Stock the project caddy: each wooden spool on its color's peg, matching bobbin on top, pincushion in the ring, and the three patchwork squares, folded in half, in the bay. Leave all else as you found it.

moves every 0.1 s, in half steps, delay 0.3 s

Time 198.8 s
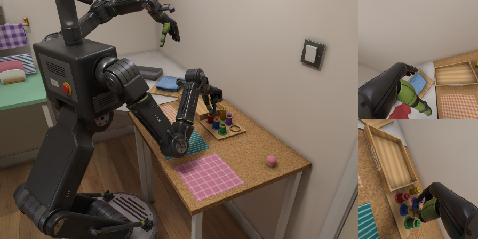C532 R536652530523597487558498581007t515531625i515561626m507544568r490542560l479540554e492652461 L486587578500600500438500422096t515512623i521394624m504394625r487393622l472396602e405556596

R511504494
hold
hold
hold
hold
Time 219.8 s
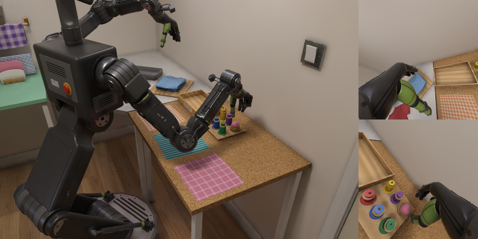C532 R563650519502600501568498573048t515515624i524579625m507578625r490540566l478539560e501646458 L488587575500600499437499422096t515512623i521394624m504394625r487393622l472396602e410556592

B480452457
B477448454
B476445452
B476444450
B476444450
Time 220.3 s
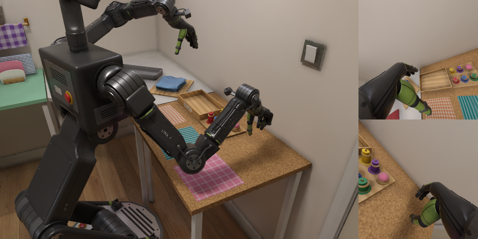C532 R577651475502600501577498563048t515515624i524579625m507578625r490540566l478539560e507646420 L510587540500600500427500432096t515512623i521394624m504394625r487393622l472396602e436556566

B477446452
B479449456
B481454460
R496496505 B484461465
B487468471
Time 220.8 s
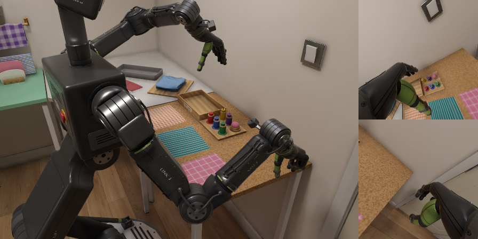C532 R585651413502600501588498548048t515515624i524579625m507578625r490540566l478539560e506646373 L531587489500600500416500446096t515512623i521394624m504394625r487393622l472396602e463556530

B491476479
B494485487
B497494495
hold
hold
